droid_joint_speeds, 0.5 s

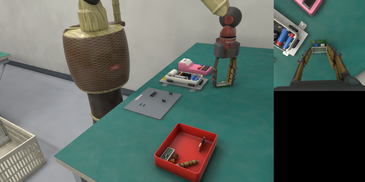R joints -24 45 38 51 1 46 53, 682 294 28, -1 0 -100, 50 87 0, 59. Torso joints 294. Base. Camera 1178 -499 482, -74 48 -48, 58 81 -9

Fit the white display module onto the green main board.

[0.00, 0.08, -0.02, -0.05, 0.00, -0.01, 0.00, 0.64, -0.001, 0.000, 0.000, 0.000]
